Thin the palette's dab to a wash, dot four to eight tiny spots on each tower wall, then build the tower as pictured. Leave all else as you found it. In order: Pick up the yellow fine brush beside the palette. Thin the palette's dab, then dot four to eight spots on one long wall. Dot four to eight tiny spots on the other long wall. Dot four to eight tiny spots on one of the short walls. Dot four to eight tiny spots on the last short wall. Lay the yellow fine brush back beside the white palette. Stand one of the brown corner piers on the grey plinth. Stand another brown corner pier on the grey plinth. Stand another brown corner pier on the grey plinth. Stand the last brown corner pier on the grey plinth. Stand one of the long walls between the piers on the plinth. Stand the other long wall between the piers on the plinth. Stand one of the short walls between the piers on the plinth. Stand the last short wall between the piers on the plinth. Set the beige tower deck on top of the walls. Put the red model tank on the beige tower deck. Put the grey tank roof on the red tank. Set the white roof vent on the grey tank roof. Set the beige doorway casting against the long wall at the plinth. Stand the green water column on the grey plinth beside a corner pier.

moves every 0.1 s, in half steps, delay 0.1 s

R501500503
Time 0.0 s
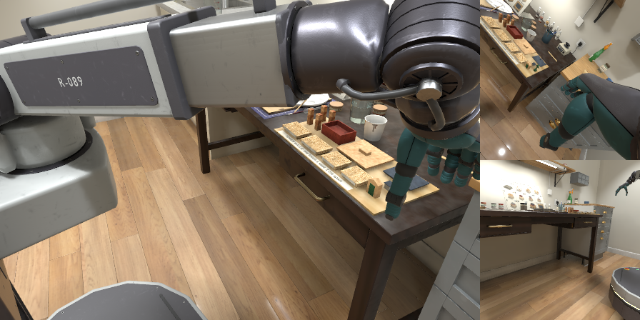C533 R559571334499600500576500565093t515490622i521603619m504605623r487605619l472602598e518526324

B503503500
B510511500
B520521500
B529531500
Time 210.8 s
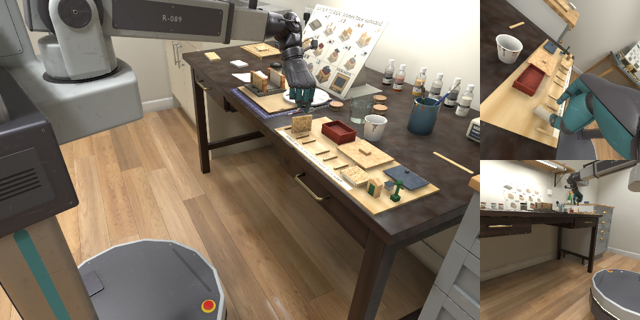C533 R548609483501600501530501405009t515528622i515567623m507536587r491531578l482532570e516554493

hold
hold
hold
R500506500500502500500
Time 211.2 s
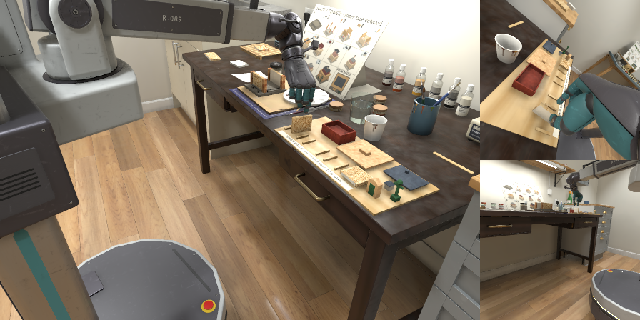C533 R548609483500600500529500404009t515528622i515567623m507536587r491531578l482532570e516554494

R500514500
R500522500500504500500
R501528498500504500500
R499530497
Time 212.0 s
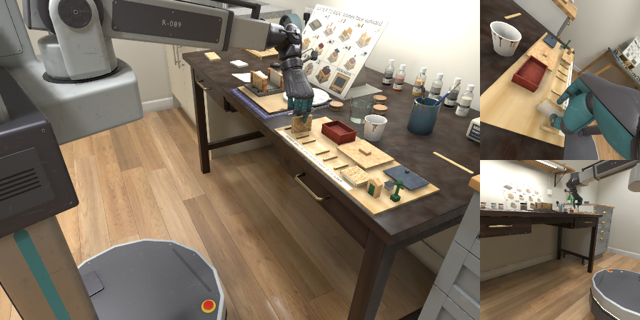C533 R547617483501600500526500403009t515528622i515567623m507536587r491531578l482532570e516561494

hold
hold
Rt500503500
Rt500504500i500498500
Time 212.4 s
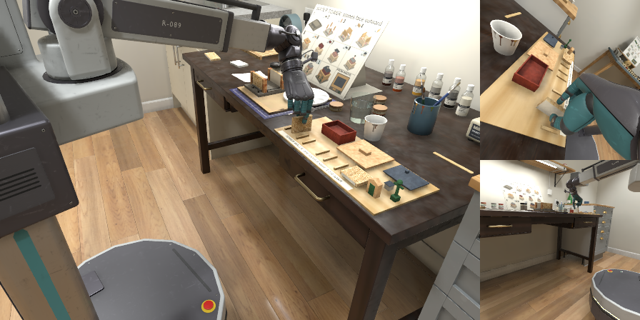C533 R547618483501600500526500403009t515528622i515567623m507536587r491531578l482532570e516561494

Rt500504500
Rt500504500i500498500
Rt500504500i501497499
Rt500504500i501496499
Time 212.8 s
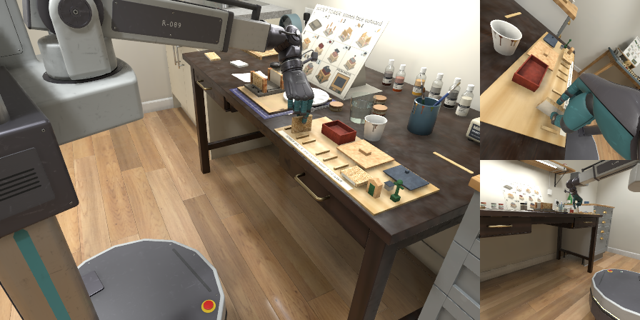C533 R547618483501600500526500404004t515532622i515565623m507536587r491531578l482532570e516561494

Rt500503500i500498500
Rt500503500i499503501
Rt499503500i499503500
Ri500499500
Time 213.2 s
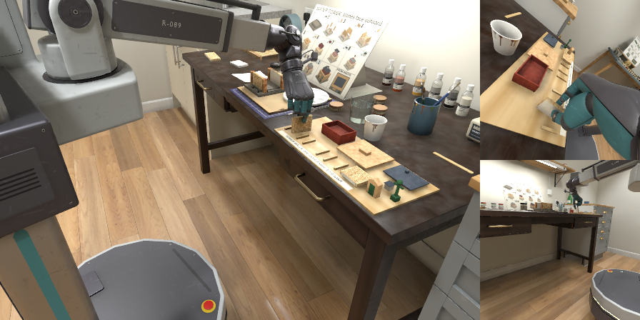C533 R547618483501600500526500404000t515537622i516563622m507536587r491531578l482532570e516561494

Rt500502500i500498500
Rt500501500i500500501
Ri500499500
Ri501496499
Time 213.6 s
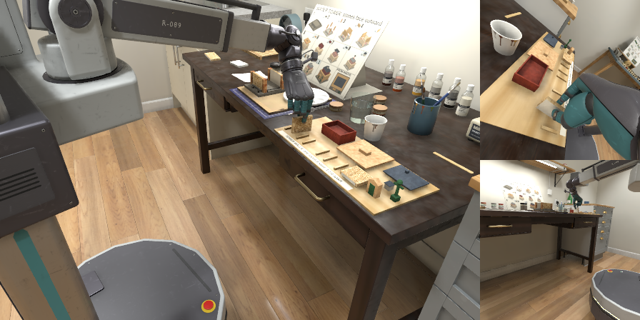C533 R547618483501600500526500404000t515538622i516563622m507536587r491531578l482532570e516561494

Ri501495499
hold
Rt500500499i499506501
Rt501507497i500502500m500500499r500500499l501500500
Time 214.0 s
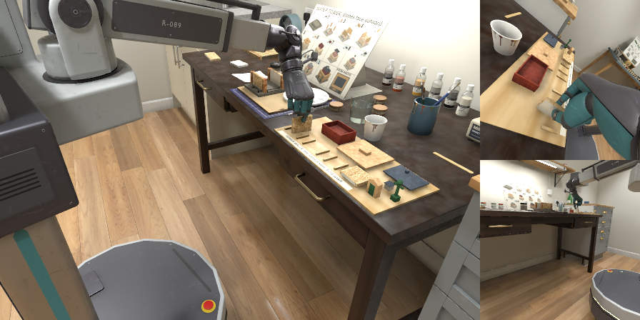C533 R547618483501600500526500404000t515538622i516560622m507536587r491531578l482532570e516561494

Rt502513495i501494499m500498496r501499496l501499497
Rt502517493i502486496m500498496l502499496
Rm500498496r500499496
Rt501516494i502486496m500498496r500499496l502500496
